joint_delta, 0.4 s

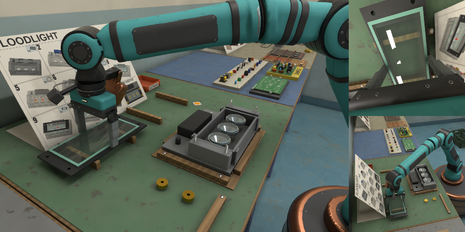R joints -52 31 70 0 79 124, 616 702 40, 0 0 -100, 95 31 0, 105. Camera 86 911 388, 66 -59 -47, -65 -76 4

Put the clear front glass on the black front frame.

R500501499500501500505
